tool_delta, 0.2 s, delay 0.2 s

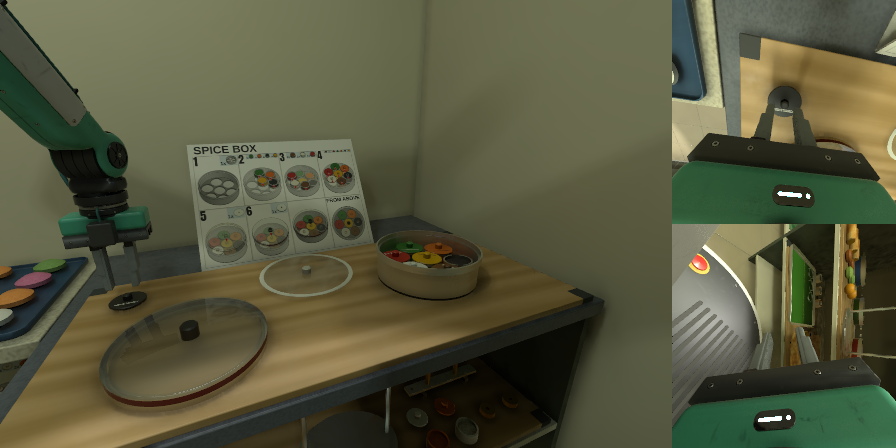R 176 608 68, -69 55 48, -36 -83 43, 34. L -369 249 478, 0 100 -1, 93 0 36, 28. Base. Camera 1127, 0 31 95, 100 2 0

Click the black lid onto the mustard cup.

R500500500 L502501527500500500500 B500500500
